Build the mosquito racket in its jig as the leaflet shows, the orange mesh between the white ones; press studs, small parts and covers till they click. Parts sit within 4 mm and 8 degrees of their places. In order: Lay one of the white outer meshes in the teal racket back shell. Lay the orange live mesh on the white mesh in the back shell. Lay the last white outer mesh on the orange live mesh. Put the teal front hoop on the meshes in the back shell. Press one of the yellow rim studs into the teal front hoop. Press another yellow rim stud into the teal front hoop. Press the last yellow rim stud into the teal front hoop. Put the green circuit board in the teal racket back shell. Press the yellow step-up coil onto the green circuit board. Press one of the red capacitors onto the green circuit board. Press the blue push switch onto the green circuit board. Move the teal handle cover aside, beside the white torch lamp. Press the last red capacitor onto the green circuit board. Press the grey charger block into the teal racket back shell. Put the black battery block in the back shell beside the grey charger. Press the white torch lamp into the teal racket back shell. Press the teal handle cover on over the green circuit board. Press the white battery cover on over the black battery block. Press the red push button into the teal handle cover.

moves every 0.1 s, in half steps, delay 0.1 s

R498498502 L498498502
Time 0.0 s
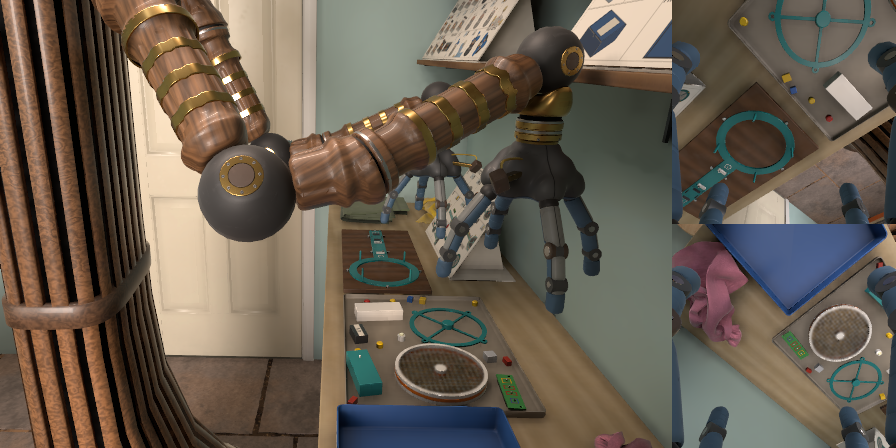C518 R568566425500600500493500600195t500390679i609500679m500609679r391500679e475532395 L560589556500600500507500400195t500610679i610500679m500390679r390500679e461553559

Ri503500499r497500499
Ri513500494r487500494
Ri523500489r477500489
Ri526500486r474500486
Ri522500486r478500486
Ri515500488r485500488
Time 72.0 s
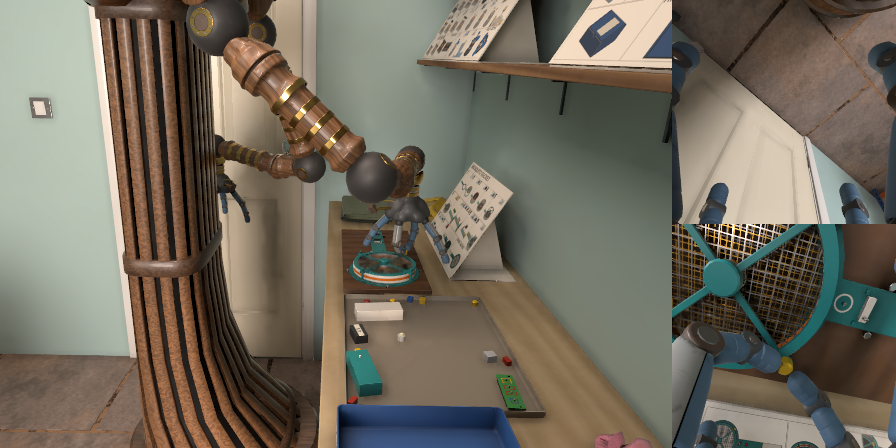C518 R555635616500600500551500586016t500482662i631500669m500518662r369500668e520556518 L390647729500600500499500400195t500610679i610500679m500390679r390500679e479584678

R482466450500506500500r490500492e489496452
R475474423500508500500t500505500i508500494m500496500r495500495e472504430
R468486406500510502500e461508419
R467496402500512502500t500505500m500495500
R467500402498512502500t500501499i499500500m500499499
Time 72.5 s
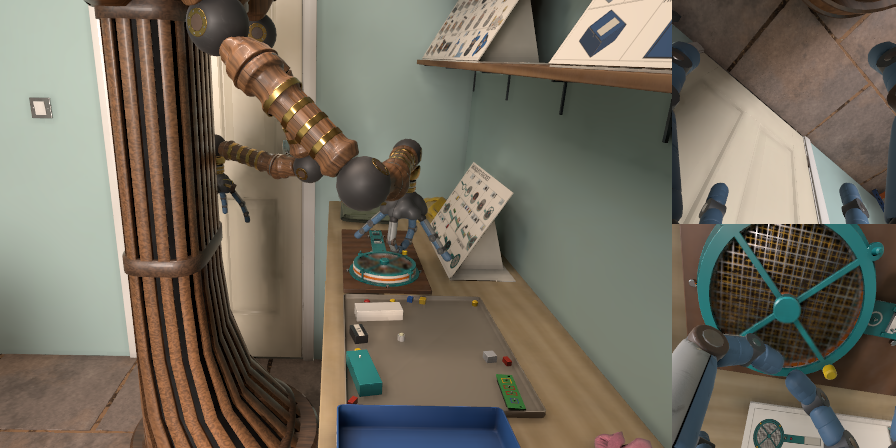C518 R549628598500600501557499582009t500486663i647500657m500515663r359500662e514555502 L390647728500600500499500400195t500610679i610500679m500390679r390500679e479584678

R465500399498512502500t500503498i497500502m500496497r496500497
R465500399498512502500t500501500i500501500m500499500r495500495e443496417
R465500399498512502500t500503499i499500501m500496499r496500497e443488419
R467500400498510502500t500504497i494500505m500494496r502500502
R467500400498510502500t500499501i501500500m500500501r498500498
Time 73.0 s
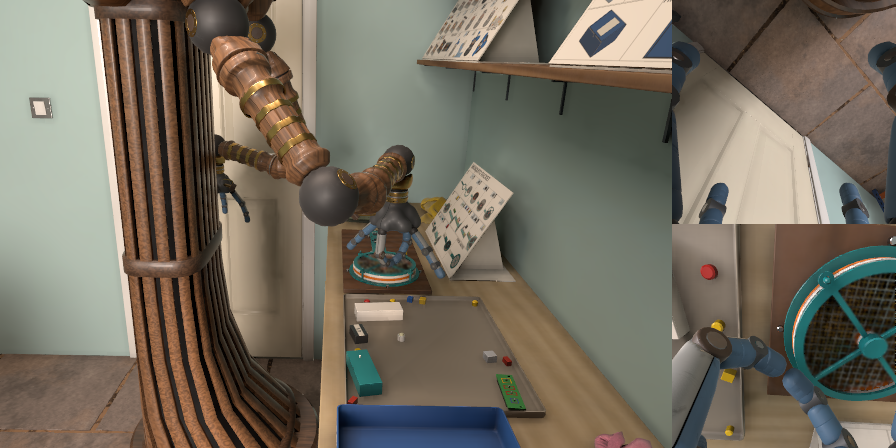C518 R541628572501600500566499576002t500489662i645500659m500511661r356500659e498556479 L390647728500600500499500400195t500610679i610500679m500390679r390500679e479584678

R465502401498512502500
R465500401500512502500
R467500402500512502500
R467500402498512502500
R465500401498512502500
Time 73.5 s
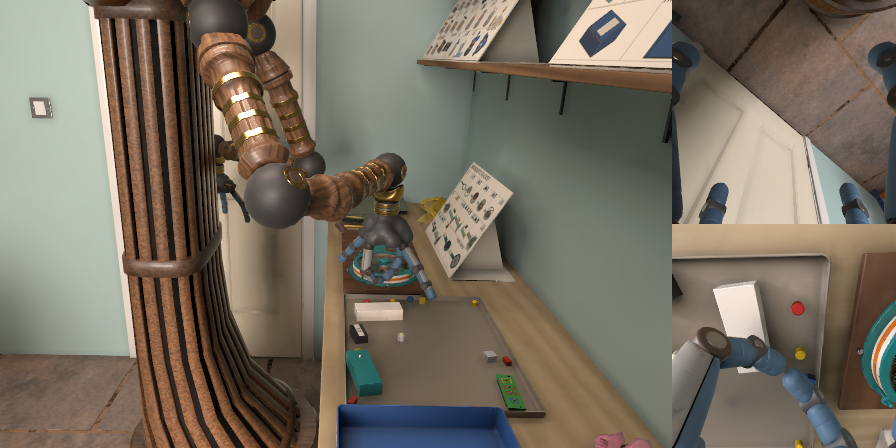C518 R532628545501600501573499568004t500488663i645500658m500512662r354500657e477551459 L390647728500600500499500400195t500610679i610500679m500390679r390500679e480584678

R467498402500512502500
R467498404500512500500
R467500404500512500500
R467498404500510502500
R465500403498510502500
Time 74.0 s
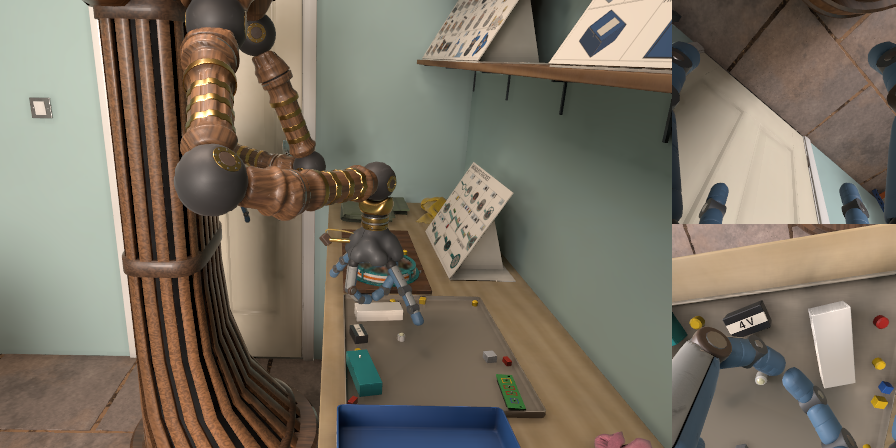C518 R523628517501600501581499559004t500488663i646500658m500512662r354500657e454541444 L390647728500600500499500400195t500610679i610500679m500390679r390500679e480584678

R467502404498512500500
R470512412500512500500
R474530427500510502500
R482542450500508500500
R492540479
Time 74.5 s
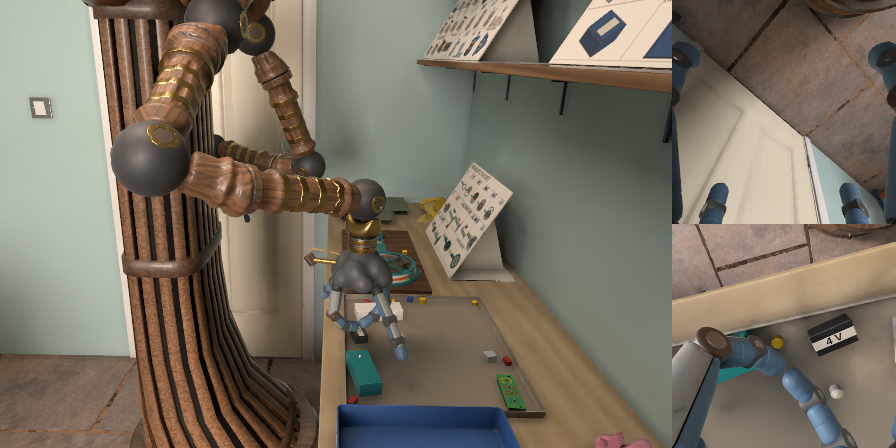C518 R515633494500600500586500551004t500488663i646500658m500512662r354500657e434532438 L390647728500600500499500400195t500610679i610500679m500390679r390500679e480584678

R496528498498502500500
hold
R498500502
hold
hold
hold
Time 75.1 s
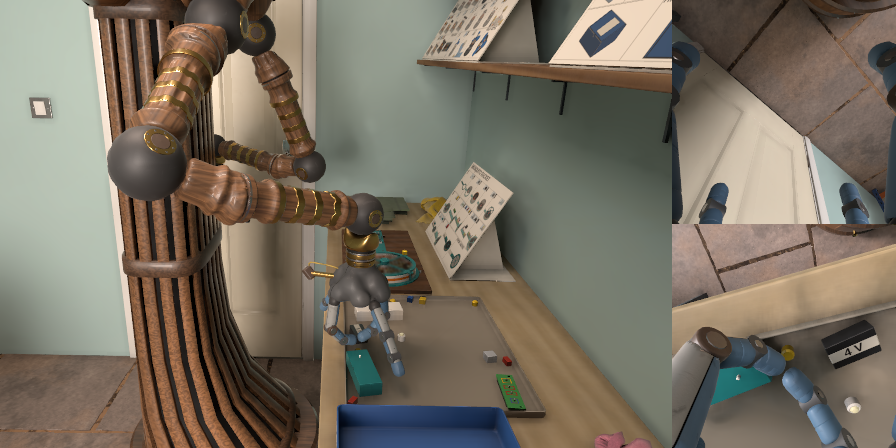C518 R515638492500600500587500550004t500488663i646500658m500512662r354500657e432534439 L390647728500600500499500400195t500610679i610500679m500390679r390500679e480584678

hold
R500498504
R499498506
hold
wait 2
R498512500t500505500m500496501
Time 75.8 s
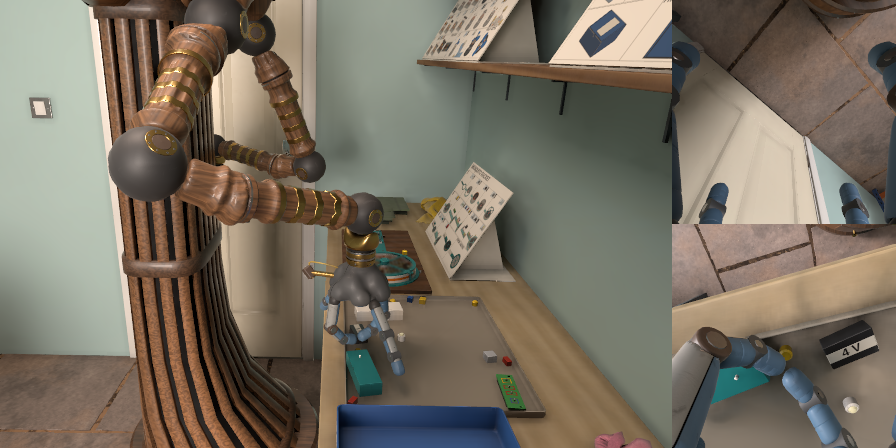C518 R515638493500600500587500550004t500488663i646500658m500512662r354500657e432534439 L390647728500600500499500400195t500610679i610500679m500390679r390500679e480584678

R500524500
R500522502t500505500m500495500
R500516502t500501499i499500501m500498498r501500501
R498510500t500501499i498500502m500498498r503500503
R498506500i496500503m500498498r504500503
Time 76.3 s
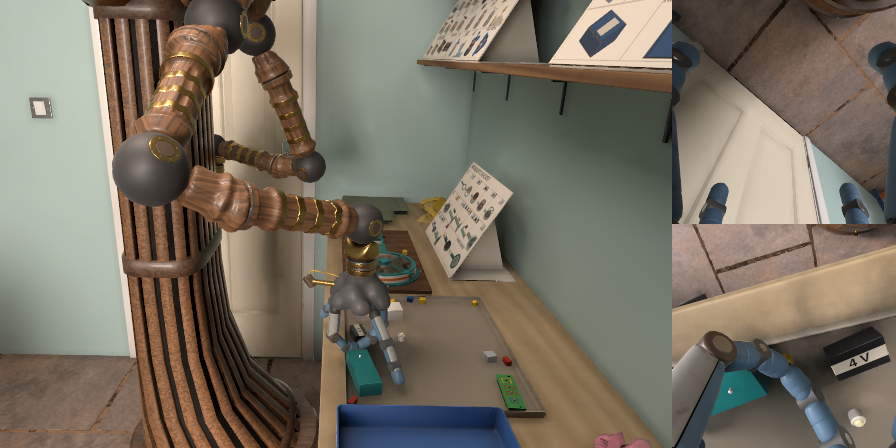C518 R515644493500600500587500550000t500492663i645500658m500509663r354500658e433536440 L390647728500600500499500400195t500610679i610500679m500390679r390500679e480584678

R500504502i496500503r504500503
R503504506t500501500r503500502
R511504511i499500501r501500501
R515502514
R515502514
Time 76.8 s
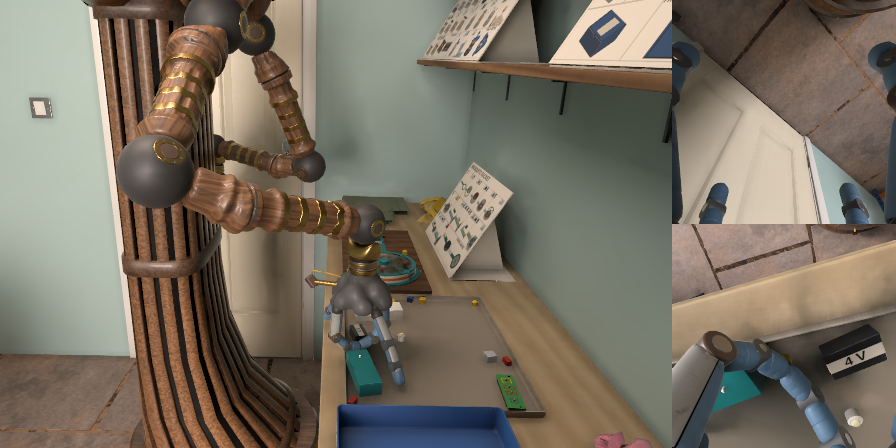C518 R517644494500600500587500550000t500493662i641500661m500508662r359500661e434537441 L390647728500600500499500400195t500610679i610500679m500390679r390500679e480584678

R514504516i499500501
R514504516
R515502514
R509498509
R504494504
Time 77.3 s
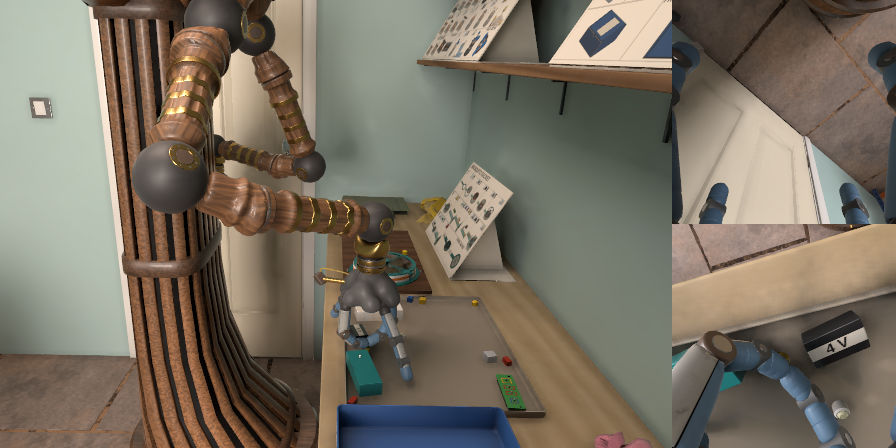C518 R521644498500600500587500550000t500492662i640500662m500509662r359500662e439540442 L390647728500600500499500400195t500610679i610500679m500390679r390500679e480584678

R500488502500496500500t500498500i501500499m500501500r499500499
R498482502500490500500t500492500i504500497m500507500r497500497
R496480502500490500500t500489500i505500496m500510500r495500496
R496482500500492500500t500490500i504500496m500510500
Rt500495500i502500498
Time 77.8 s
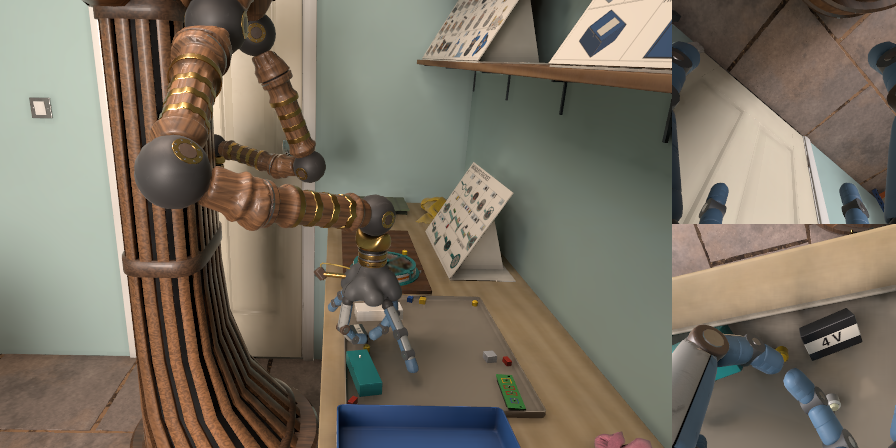C518 R521640498500600500584500555012t500483663i644500659m500516663r355500658e441537441 L390647728500600500499500400195t500610679i610500679m500390679r390500679e480584678

R500496502500498500500
Rm500501500
hold
R498502500
R496512498
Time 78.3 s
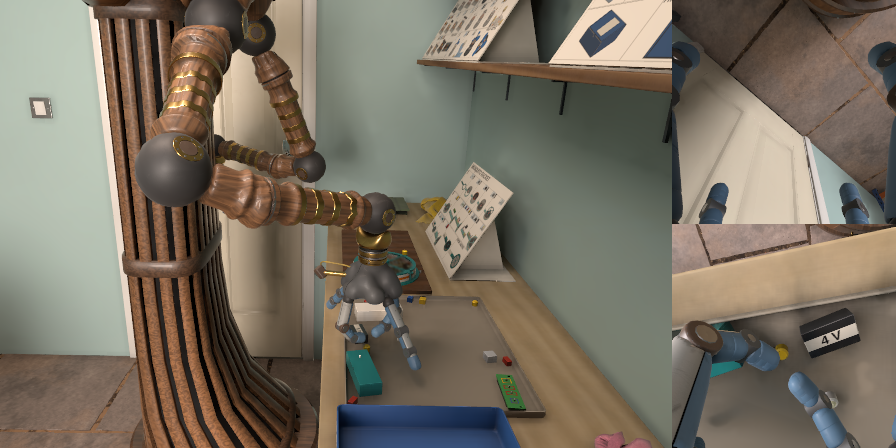C518 R521640498500600500583500556020t500481663i646500657m500520663r354500657e441536440 L390647728500600500499500400195t500610679i610500679m500390679r390500679e480584678

R494524497
R496524500
R498518500
hold
hold
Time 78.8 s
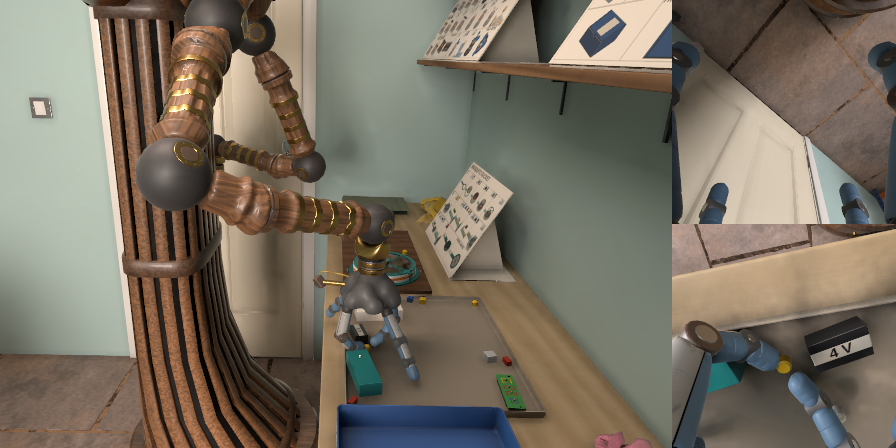C518 R521645497500600500583501556020t500480663i646500657m500520663r354500657e441538441 L390647728500600500499500400195t500610679i610500679m500390679r390500679e480584678

Rt500503500m500498500
Rt500505500m500495500
Rt500505500
Rt500505500m500495500
Rt500505500m500495500
Rt500502500m500495500
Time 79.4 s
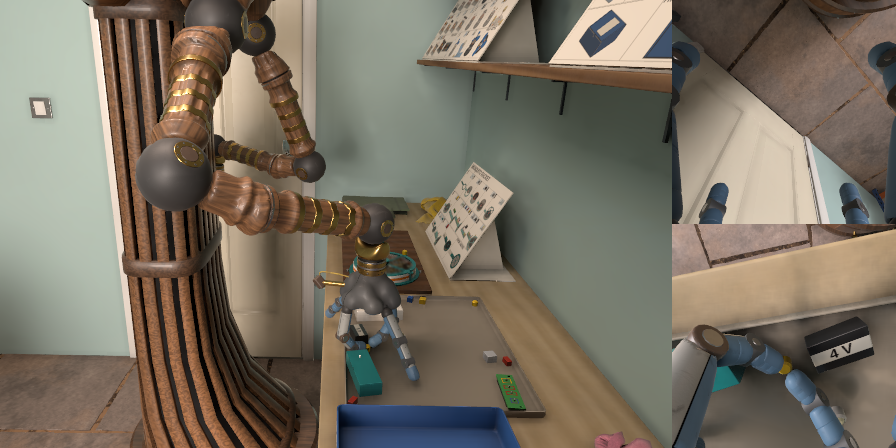C518 R521645497500600500583500556010t500486663i646500657m500515663r354500657e441538442 L390647728500600500499500400195t500610679i610500679m500390679r390500679e480584678

Rt500501498i498500501m500497497r502500501
Rt500502497i493500506m500496496r507500506
Ri492500506r508500506
Rt500504498i493500505m500496498r508500506
Ri492500506r508500506
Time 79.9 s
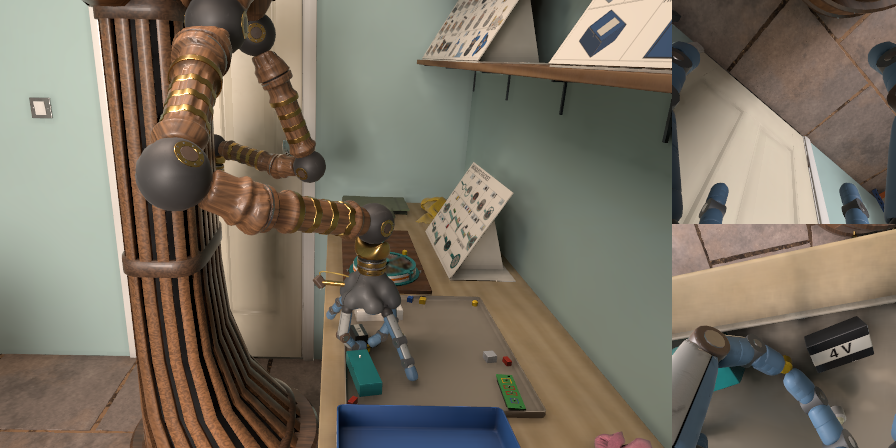C518 R521645497500600500583500556007t500487662i641500662m500514662r359500662e441538442 L390647728500600500499500400195t500610679i610500679m500390679r390500679e480584678

R498496502r507500505
R498492502i495500504r506500504
R498486500i494500504m500495497r507500505
R498480500i493500504
R500474502
